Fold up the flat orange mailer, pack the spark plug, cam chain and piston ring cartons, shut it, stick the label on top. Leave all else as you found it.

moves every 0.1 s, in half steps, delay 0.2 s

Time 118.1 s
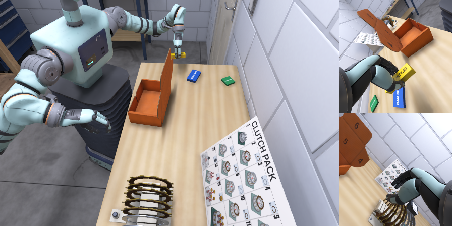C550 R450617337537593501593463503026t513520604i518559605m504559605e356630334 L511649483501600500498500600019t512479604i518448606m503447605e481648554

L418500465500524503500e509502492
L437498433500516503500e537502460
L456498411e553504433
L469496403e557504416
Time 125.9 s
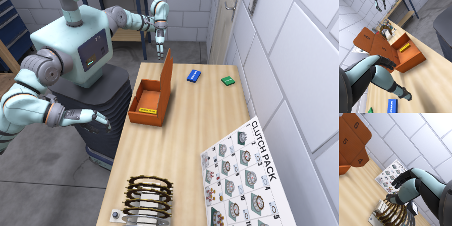C550 R450617337537593501593463503026t513520604i518559605m504559605e356630334 L492640476500600499490501599078t512506605i518416605m503416606e484642555

L575500502500462500500e514496488
L575498499502462499500e518498482
L575500499502462499500
L577498497500462497500
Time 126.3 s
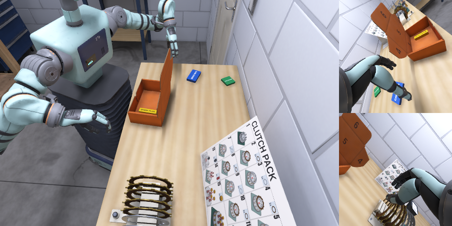C550 R450617337537593501593463503026t513520604i518559605m504559605e356630334 L508640479499600500463500593078t512506605i518416605m503416606e484641556

L574502497499462498500
L574506497499462498500e519504470
L568518497500462497500e515516469
L560536496500462497500e507524471
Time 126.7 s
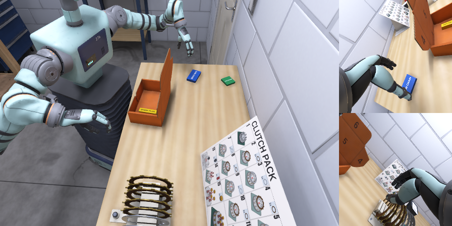C550 R450617337537593501593463503026t513520604i518559605m504559605e356630334 L524641478499600500438499579078t512506605i518416605m503416606e489639552

L543550498500462497500e496532477
L520560502502462499500e487538485
L504560502500470500500
L498550501499486498500
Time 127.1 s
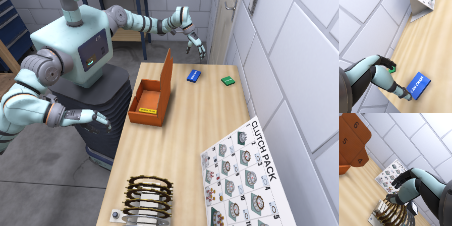C550 R450617337537593501593463503026t513520604i518559605m504559605e356630334 L537648477499600500419500558078t512506605i518416605m503416606e490643546

L498530501
L498512501
hold
hold
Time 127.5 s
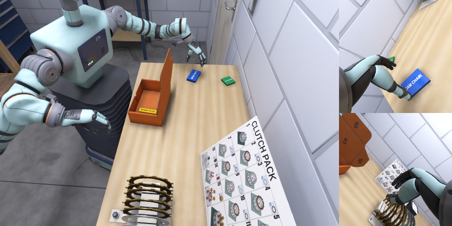C550 R450617337537593501593463503026t513520604i518559605m504559605e356630334 L538658477500600500412500547078t513506605i518416605m503416606e486649546

L498498501
L500514500500498500500
L503540500500496500500
L503562500500496500500
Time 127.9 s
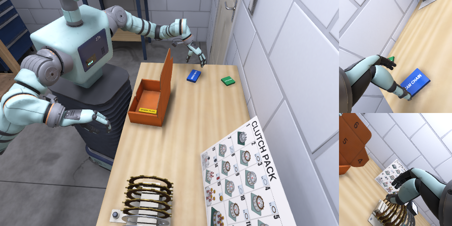C550 R450617337537593501593463503026t513520604i518559605m504559605e356630334 L538659477500600500412500547078t513506605i518416605m503416606e486650546

L501576502500496500500
L500572500
L498554501
L498530501
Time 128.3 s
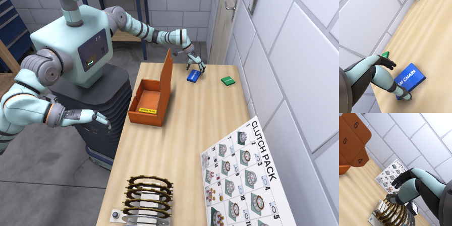C550 R450617337537593501593463503026t513520604i518559605m504559605e356630334 L539676476499600500410499544078t513506605i518416605m503416606e480658545

L498510501
hold
hold
Lt500496500i500505500m500504500
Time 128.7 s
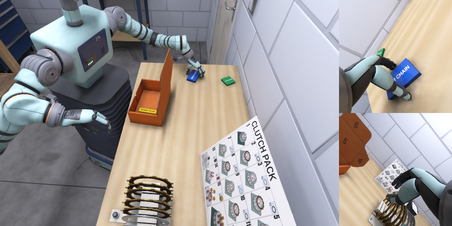C550 R450617337537593501593463503026t513520604i518559605m504559605e356630334 L539680476500600500410500544078t513506605i518416605m503416606e478660545

hold
Lt500496500i500505500m500504500
Lt500497500i500505500m500504500
L498498501t500496500i500505500m500504500
Li500505500m500504500
Lt500497500i500505500m500505500
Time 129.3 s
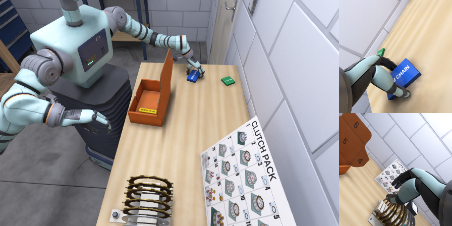C550 R450617337537593501593463503026t513520604i518559605m504559605e356630334 L539680476500600500410500544066t513501605i518423605m503421606e478660545

Lt500497500i500505500m500505500
Lt500497500i500505500m500505500
Lt500497500i500501500m500505500
Lt500497500i500499500m500505500
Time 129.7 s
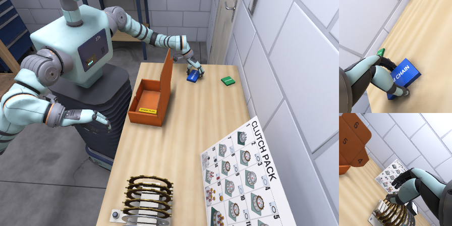C550 R450617337537593501593463503026t513520604i518559605m504559605e356630334 L539680476500600500410500544057t513497605i518429605m503427606e478660545

Lt500502500m500505500
Lt500500499i500501500m500501500
Lt500495500i500505500m500501499
Lt500489500i500507500m500502499
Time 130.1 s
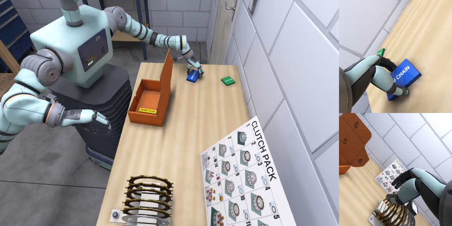C550 R450617337537593501593463503026t513520604i518559605m504559605e356630334 L539680476500600500410500544054t513497605i518429605m503431606e478660545

hold
Lt500489500i500507500m500505500
Li500507499
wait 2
L498486501
L498472501e509496495
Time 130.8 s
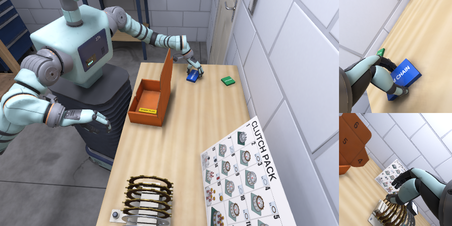C550 R450617337537593501593463503026t513520604i518559605m504559605e356630334 L539680476500600500410500544050t513495605i518432605m503431606e478660545

L498460501
L498450501
L498440501500508500500
L498436501500516500500
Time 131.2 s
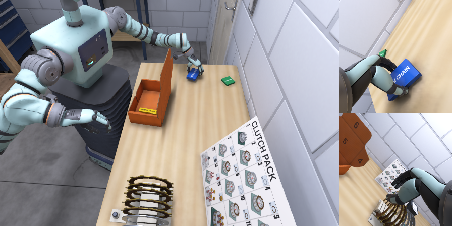C550 R450617337537593501593463503026t513520604i518559605m504559605e356630334 L539676476500600500410500544050t513495605i518432605m503431606e480659544

L497434503500526500500
L491436505500534500500
L481440506500538500500e513472512
L471444509500538500500
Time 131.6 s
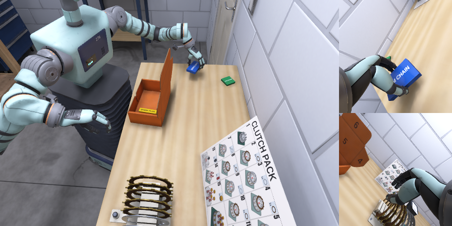C550 R450617337537593501593463503026t513520604i518559605m504559605e356630334 L539663476500600500416500554050t513495605i518432605m503431606e485651546

L459454511500538500500
L448468513500538500500
L442480515498538501500
L441488517498538501500e478504524
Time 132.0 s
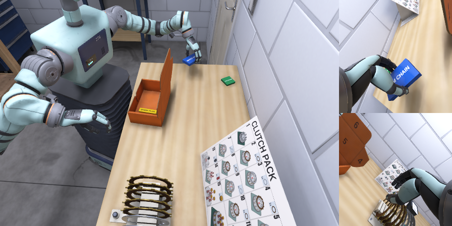C550 R450617337537593501593463503026t513520604i518559605m504559605e356630334 L533652478500600500435500576050t513495605i518432605m503431606e486645550

L438494516498538501500e477508520
L438498516501538502500e476506521
L438500516501538502500e479502521
L438498516501538502500e479502521
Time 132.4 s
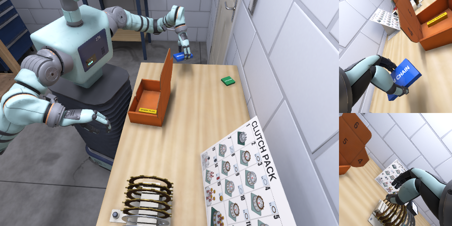C550 R450617337537593501593463503026t513520604i518559605m504559605e356630334 L520649481501600499459501591050t513495605i518432605m503431606e482645556

L438498516500538503500
L438498514500538503500
L437500504501538502500
L439498494500536500500
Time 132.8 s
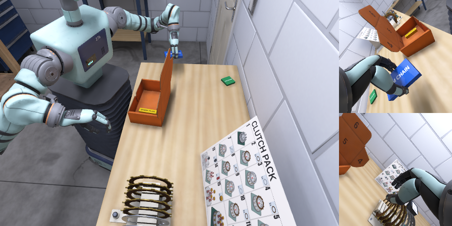C550 R450617337537593501593463503026t513520604i518559605m504559605e356630334 L507649485500600500487500599050t513495605i518432605m503431606e477645561

L443498480498530501500e509504489
L450498466500522503500e522506476
L462498453501512502500e532504467
L473498447
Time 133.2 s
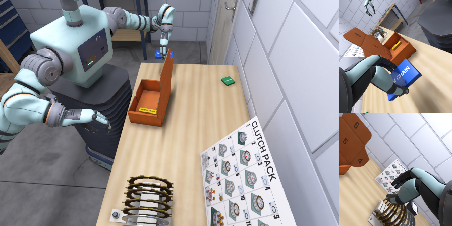C550 R450617337537593501593463503026t513520604i518559605m504559605e356630334 L494649483501600500513500599050t513495605i518432605m503431606e476645561

L479498442
L483496441
L486496441e537508442
L486496441
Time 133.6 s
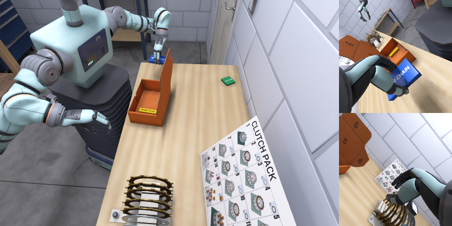C550 R450617337537593501593463503026t513520604i518559605m504559605e356630334 L488649472500600501519499598050t513495605i518432605m503431606e484645553

L486496441
L486496441
L485496439e525508434
L485496439e521510432
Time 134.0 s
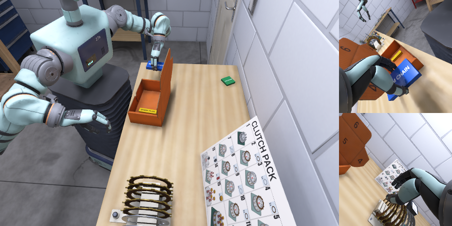C550 R450617337537593501593463503026t513520604i518559605m504559605e356630334 L485649458500600501519499598050t513495605i518432605m503431606e492645541

L486496441e518506435
L487498442e513504436
L487498442e509506437
L486500444
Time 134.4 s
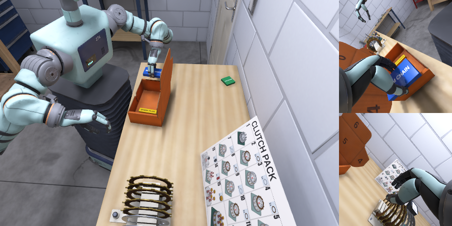C550 R450617337537593501593463503026t513520604i518559605m504559605e356630334 L482649445500600501519499598050t513495605i518432605m503431606e497646526

L485506449
L488512458
L493520477
L498522494
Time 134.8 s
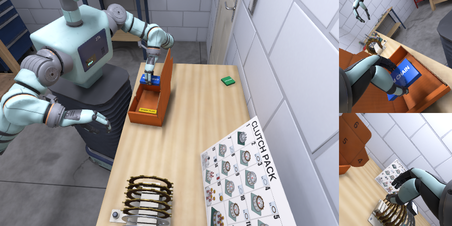C550 R450617337537593501593463503026t513520604i518559605m504559605e356630334 L479650432500600501519499598050t513495605i518432605m503431606e499647513

L500512503
hold
hold
hold
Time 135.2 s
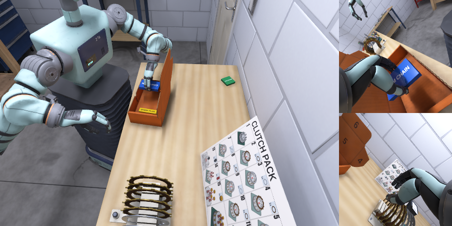C550 R450617337537593501593463503026t513520604i518559605m504559605e356630334 L478655429500600500519500598050t513495605i518432605m503431606e497650511

L500530503t501490500i499506500m501504499e477534504
L500566503e455562512
L500584503e443568517
L498588504e440562520
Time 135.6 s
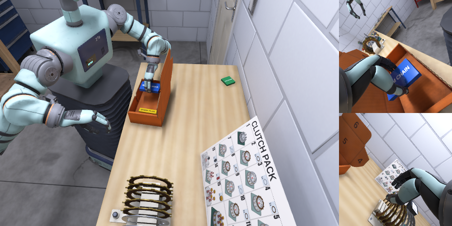C550 R450617337537593501593463503026t513520604i518559605m504559605e356630334 L478660429500600500519500598051t513495605i518432605m503431606e494653511

L498572504e451548516
L497548503499502498500
L498522501
L500504503500500500500
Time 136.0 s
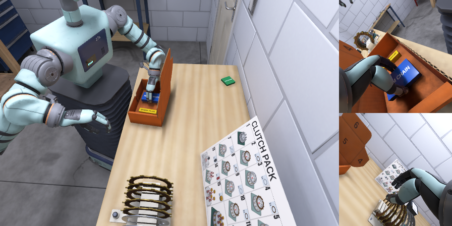C550 R450617337537593501593463503026t513520604i518559605m504559605e356630334 L478677429500600500519500598051t513495605i517432605m504431606e483666515

hold
hold
Lt500492500i500505500m500503500
Lt500497500i500502500m500501500
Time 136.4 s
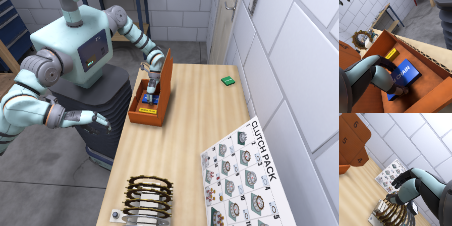C550 R450617337537593501593463503026t513520604i518559605m504559605e356630334 L479680429500600500519500598051t513495605i517432605m504431606e481668516

Lt500501500i500499500m500499500
Lt500501500i500499500m500499500
Lt500502500i500498500m500498500
Lt500502500i500497500m500497500
Lt500505500i500494500m500494500
Lt500504500i500493500m500493500
L498498504t500501500
Lt500498500
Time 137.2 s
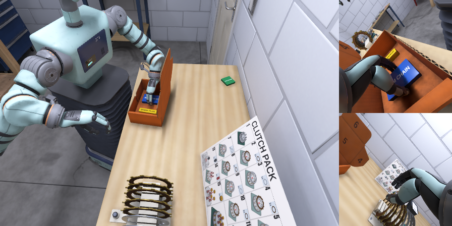C550 R450617337537593501593463503026t513520604i518559605m504559605e356630334 L479679429500600500519500598058t513498605i518428606m504427606e481668516

L498496504
L498482504
L498466504
L498448501
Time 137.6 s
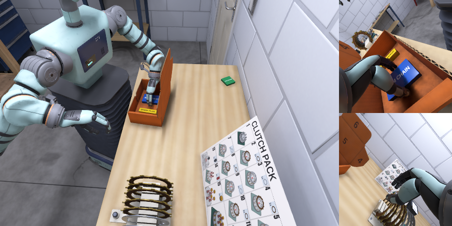C550 R450617337537593501593463503026t513520604i518559605m504559605e356630334 L478679429500600500519500598064t513499605i518423606m504422606e481668516

L500438500t499504500i500496500m500496500
L500436500t499508500i500492500m500493500e535462483
L500436503e532462485
L503426516e541448496
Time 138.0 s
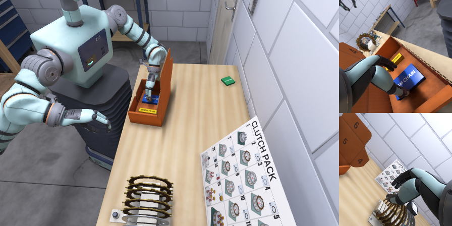C550 R450617337537593501593463503026t513520604i518559605m504559605e356630334 L478669429500600500519500598065t513499605i518422606m504422606e488662514

L510418533e544438515
L522438563e529450549
L532464586e506472581
L535484599e485488597
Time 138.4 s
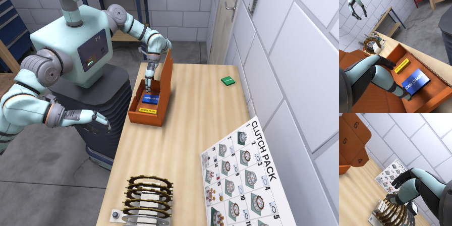C550 R450617337537593501593463503026t513520604i518559605m504559605e356630334 L480654432500600500519500598079t512506604i518414605m504416606e496651514

L535494602e471494601
L536500601e463496598
L538502602e457496595
L538502602e452494589
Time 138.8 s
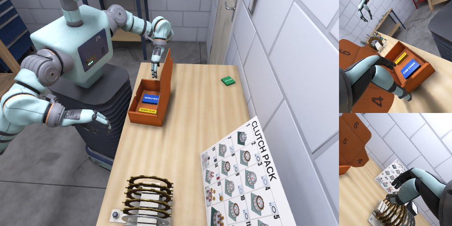C550 R450617337537593501593463503026t513520604i518559605m504559605e356630334 L487649452500600499519501598079t512506604i518415605m504415606e494646534

L541500600e450490577
L554500591e459488559
L568500576e474488538
L583502545503494497500e502492506
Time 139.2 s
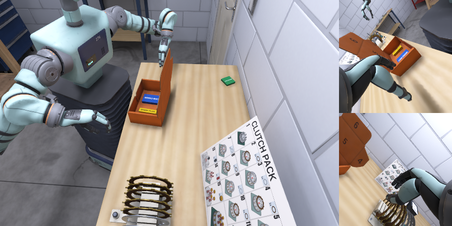C550 R450617337537593501593463503026t513520604i518559605m504559605e356630334 L496649473500600499519501598079t512507604i518415605m504415606e484645553

L598502513503488495500e525496476
L603502488502484493500e537498457
L601500477502478490500e539500448
L599500471502476487500e539504441
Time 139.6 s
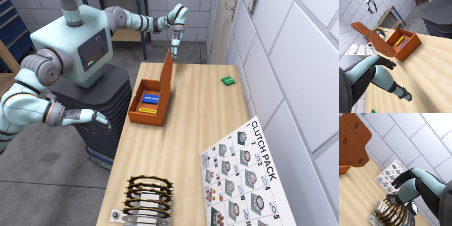C550 R450617338537593501593463503026t513520604i518559605m504559605e356630334 L514649483501600500515500599079t512507604i518415605m504415606e484644555

L599498471502476487500e538504436
L599500471501476489500
L599502471501476489500
L600502469502474487500
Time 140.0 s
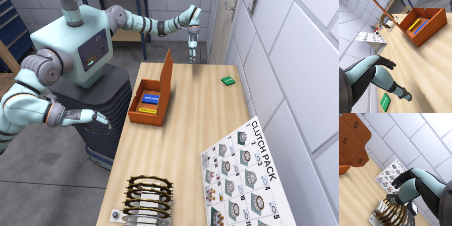C550 R450617337537593501593463503026t513520604i518559605m504559605e356630334 L536649477507600502499498600079t512507604i518415605m504415606e492643543

L600500469502474487500e528492426
L600500469501476486500
L597504469501476486500
L594514472502476487500
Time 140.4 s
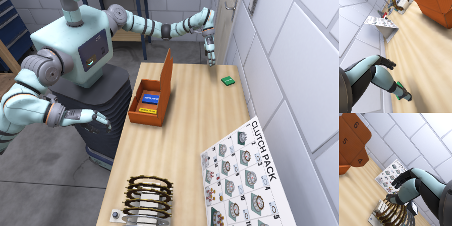C550 R450617337537593501593463503026t513520604i518559605m504559605e356630334 L558649470513599504481498598079t512507604i518415605m504415606e500641528

L586528474502476487500
L554544483502482490500
L522552495502490493500
L504538502
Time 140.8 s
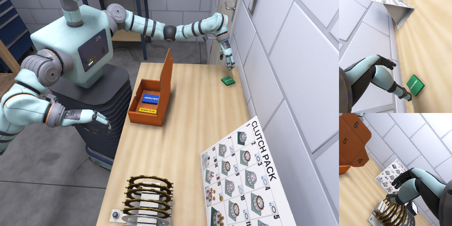C550 R450617337537593501593463503026t513520604i518559605m504559605e356630334 L579652463519598508464500593079t512507604i518415605m504415606e504635513

hold
hold
hold
hold
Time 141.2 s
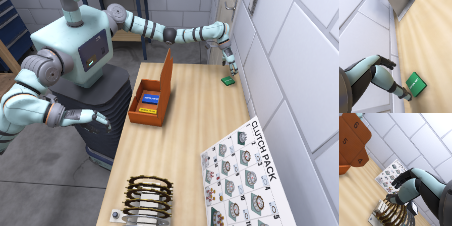C550 R450617337537593501593463503026t513520604i518559605m504559605e356630334 L582659462522597510460500591079t512507604i518415605m504415606e504637512

hold
L504526505500498500500
L511554507498496501500
L515572508498496501500
L518574508498496501500
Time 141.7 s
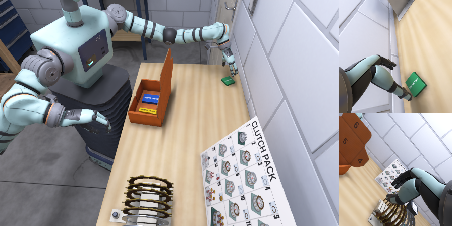C550 R450617337537593501593463503026t513520604i518559605m504559605e356630334 L583662463522597510459500591079t512507604i518415605m504415606e503638512

L512560508
L507540505
L502520506
hold
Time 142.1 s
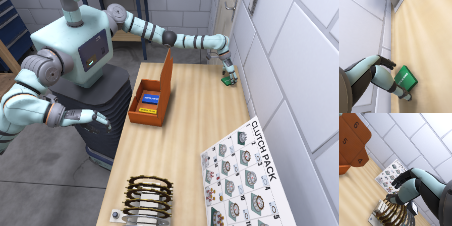C550 R450617337537593501593463503026t513520604i518559605m504559605e356630334 L586677464520598509457500590079t512507604i518415605m504415606e502640509

hold
Lt500497500i500501500m500501499
Lt500495500i500503500m500504499
hold
